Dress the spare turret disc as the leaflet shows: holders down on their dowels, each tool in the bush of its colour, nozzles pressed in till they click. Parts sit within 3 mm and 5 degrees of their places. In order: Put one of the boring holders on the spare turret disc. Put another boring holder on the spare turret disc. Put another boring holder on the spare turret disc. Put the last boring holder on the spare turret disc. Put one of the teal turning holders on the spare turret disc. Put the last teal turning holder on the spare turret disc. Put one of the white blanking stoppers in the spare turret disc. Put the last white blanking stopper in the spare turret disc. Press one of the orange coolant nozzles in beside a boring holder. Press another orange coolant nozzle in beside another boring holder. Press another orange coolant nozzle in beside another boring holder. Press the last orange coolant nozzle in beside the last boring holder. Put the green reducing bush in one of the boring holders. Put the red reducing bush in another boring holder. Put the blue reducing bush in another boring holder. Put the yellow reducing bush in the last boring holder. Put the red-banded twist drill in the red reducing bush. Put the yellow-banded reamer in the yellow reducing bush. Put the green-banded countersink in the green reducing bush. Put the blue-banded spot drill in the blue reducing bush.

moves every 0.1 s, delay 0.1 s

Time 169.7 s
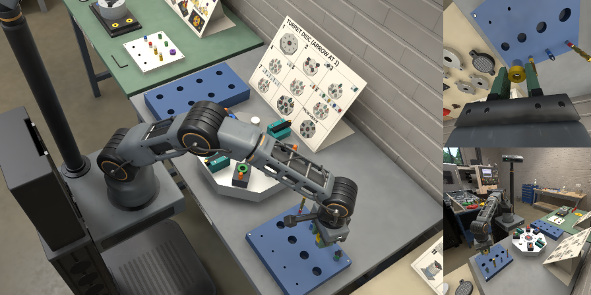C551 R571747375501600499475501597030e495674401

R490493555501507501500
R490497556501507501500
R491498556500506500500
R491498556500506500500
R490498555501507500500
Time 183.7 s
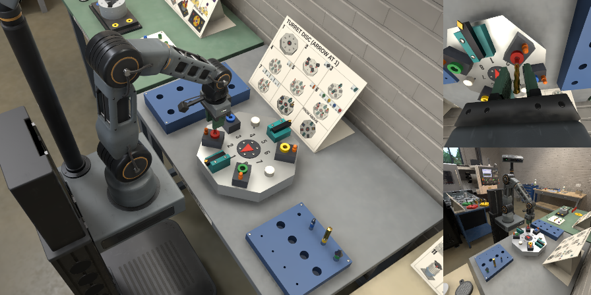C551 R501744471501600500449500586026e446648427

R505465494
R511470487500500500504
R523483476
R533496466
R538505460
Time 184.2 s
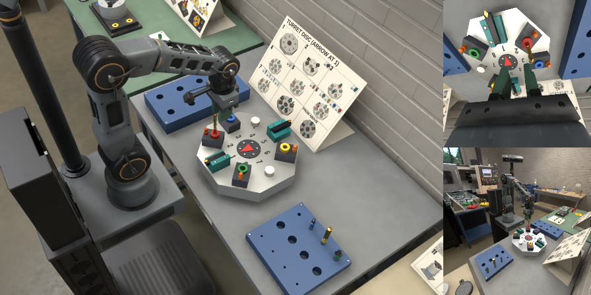C551 R508730463501600501449500586026e440647422

R538509459
R538511459
R538511459
R539511459
R539511459
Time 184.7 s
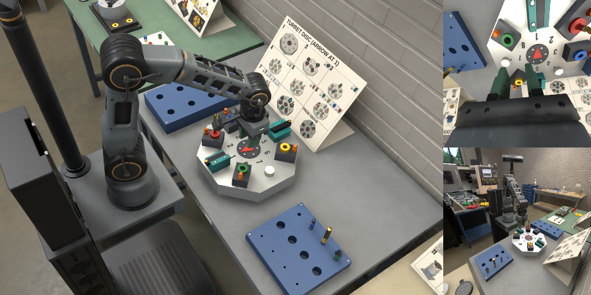C551 R529735441501600501449500586030e452648425

R538511459
R538510459
R539510459
R539511459
R538511459
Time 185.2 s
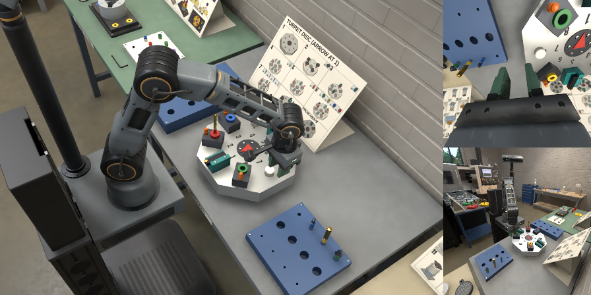C551 R549740419501600500449500586030e470653421

R538511459
R538511459
R538512459
R538512460
R536514462
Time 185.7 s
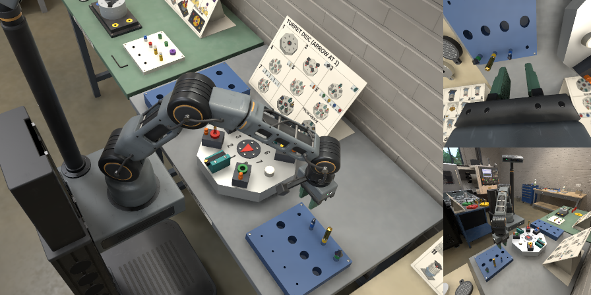C551 R569745397501600500449500586030e488665413

R530517469
R522519477
R513517487
R506514494
R502508498
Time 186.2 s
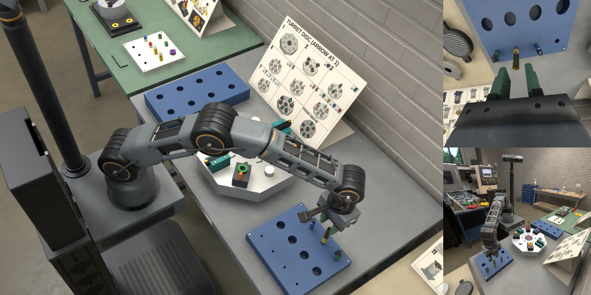C551 R581753385501600500449500586030e501680405

hold
hold
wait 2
R500506501
R500512501
R500520500
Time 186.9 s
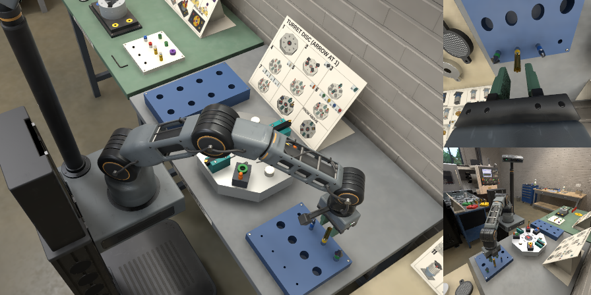C551 R581756384501600500449501586030e502681405

R501525500
R500527500
R500524500500500500470
R500519500
R500512500
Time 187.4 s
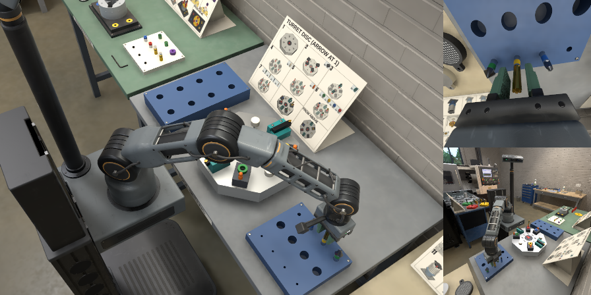C551 R581768384501600500449501586030e505686404

R500505500
R500501500
hold
hold
R500492500
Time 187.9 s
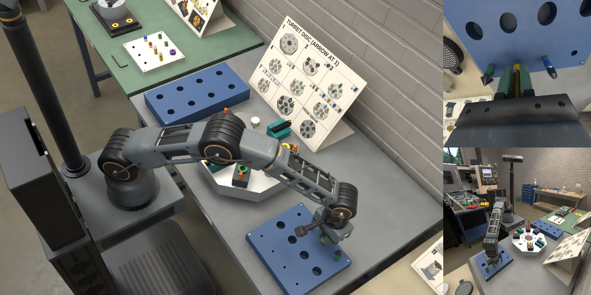C551 R581771384501600500449501586013e505687404

R500485500
R500478500
R500475501
R499468502
R497462507
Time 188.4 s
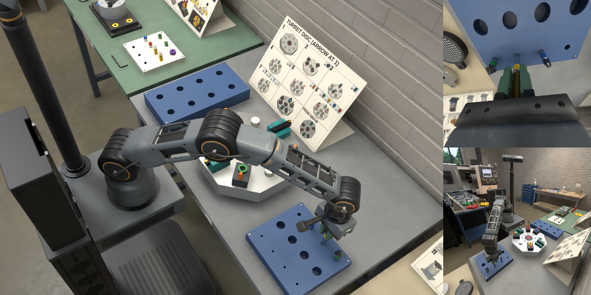C551 R581763384501600500449501586013e503683404

R494460519
R490464533
R486472543
R483480548
R483488551
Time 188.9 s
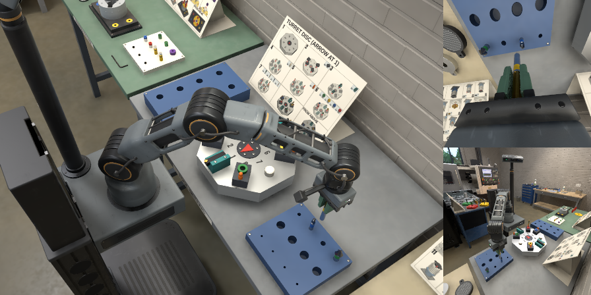C551 R577744397501600499449501586013e496672411

R483492552
R483493552
R483493552
R483494553
R483494552
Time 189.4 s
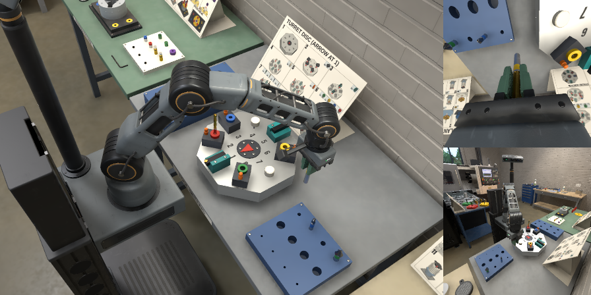C551 R568739425501600500449501586013e487663423

R483494551
R484495549
R486499543
R489504534
R494508520
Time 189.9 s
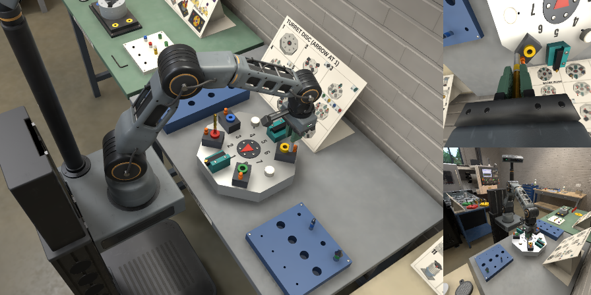C551 R559737452501600500449501586013e481660432

R497509510
hold
hold
R500500500
hold
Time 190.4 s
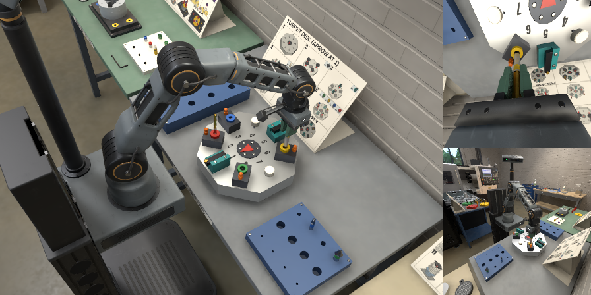C551 R557740458501600500449500586013e481660434

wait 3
R500501499
R500503499
R499505500
R500506500
R500505500
R500505500
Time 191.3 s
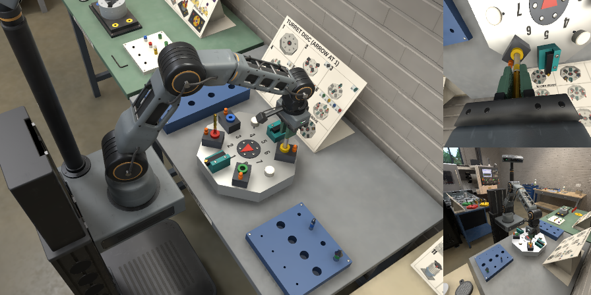C551 R557742457501600500449500586013e481660434

R500505500
R500506500
R500506500
R500506500
R500505500
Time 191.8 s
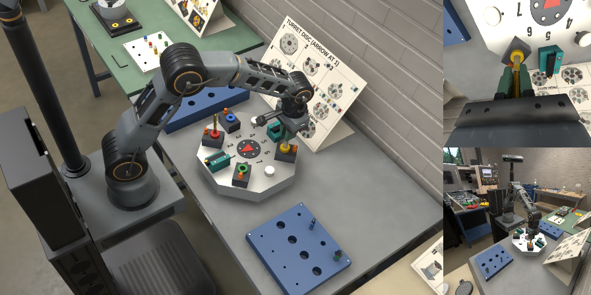C551 R557745457501600500449500586013e482661434

R500505500
R500505500
R500505500
R500505500
R500506500
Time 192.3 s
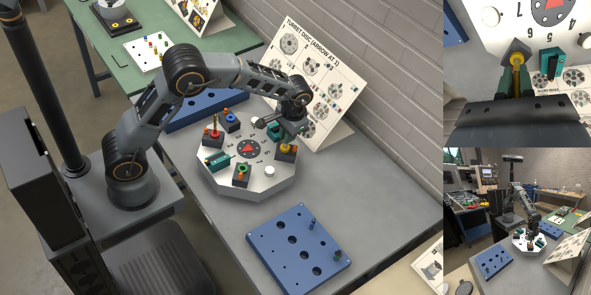C551 R557748457501600500449500586013e483662435

R500506500
R500505500
R500505500
R500505500
R500504500
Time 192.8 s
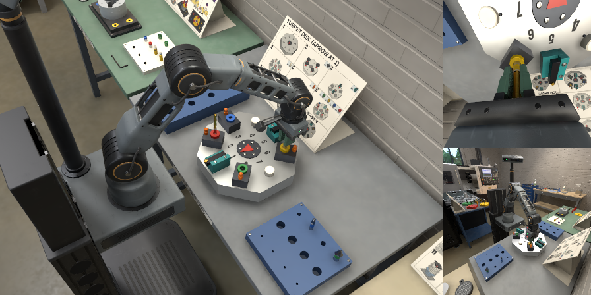C551 R557751457501600500449500586013e485663435

hold
hold
R500501500500500500517
R500500500
hold
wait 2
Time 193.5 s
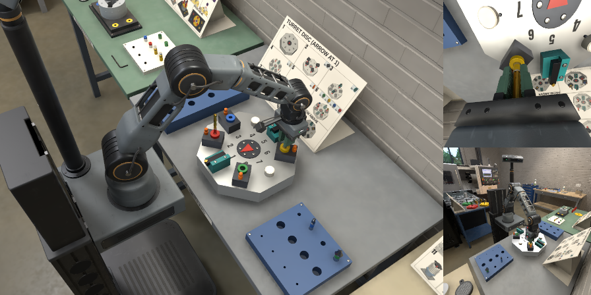C551 R557752457501600500449500586019e485663435

hold
hold
R500492500
R500482500
R500473500
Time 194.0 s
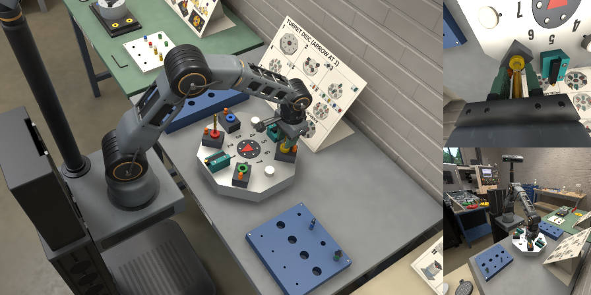C551 R557751457501600500449500586030e484662435

R500468499
R502467493
R506472483500500500510
R512488468
R517503456
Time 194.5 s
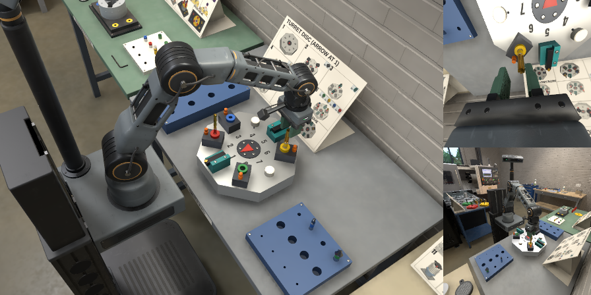C551 R558735454501600500449500586030e480659432

R519512450
R519514449
R519515449
R519516450
R519516450
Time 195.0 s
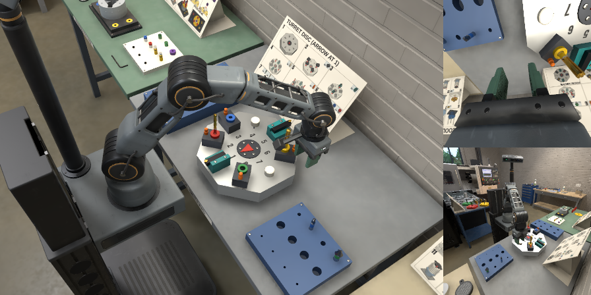C551 R568740428501600500449500586040e487663424

R518515450
R518515449
R519515449
R519516450
R518516451
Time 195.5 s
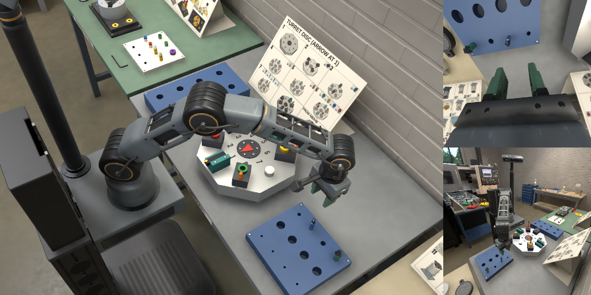C551 R578748401501600500449500586040e497673413

R518517452
R517519454
R514522463
R510522474
R506519486
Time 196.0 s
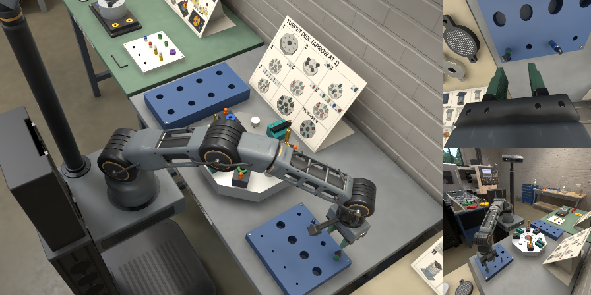C551 R587758376501600500449500586040e507691400

R503514494
R501507499
hold
hold
hold
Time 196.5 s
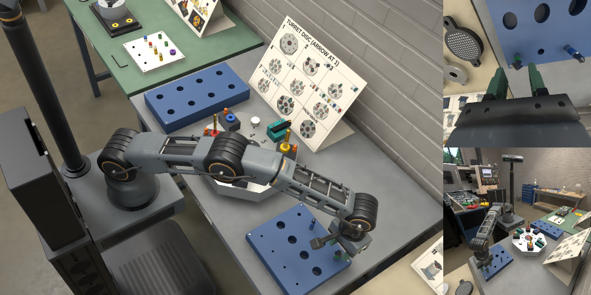C551 R588764372501600500449501586040e509697398

hold
R500505500
R500511500
R500516500
R501518500500500500460
R500515500
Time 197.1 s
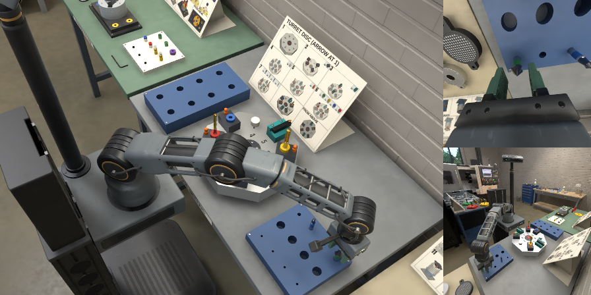C551 R588769372501600500449501586040e509698398

R500510500
hold
hold
R500500500
hold
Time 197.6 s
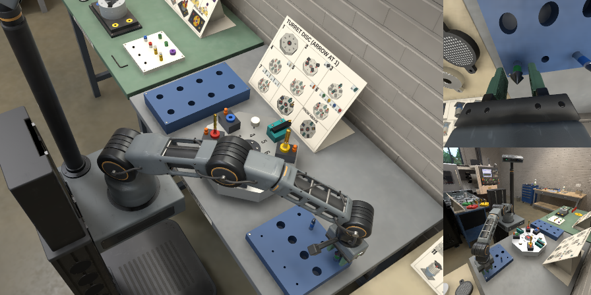C551 R588772372501600500449501586040e510700398

hold
hold
hold
hold
R500492500
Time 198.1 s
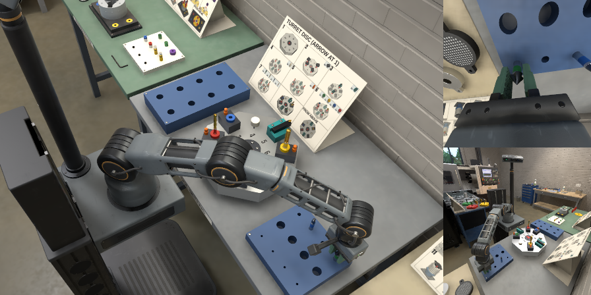C551 R588773372501600500449501586023e510700398

R500485500
R500479501
R498477502
R492474508
R484474516
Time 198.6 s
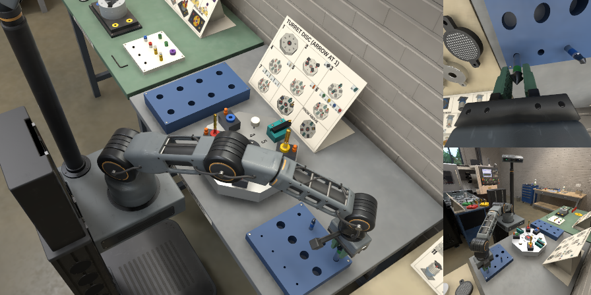C551 R588764373501600500449501586023e509697398

R474476525
R466481532
R463484536
R462486536
R462487536
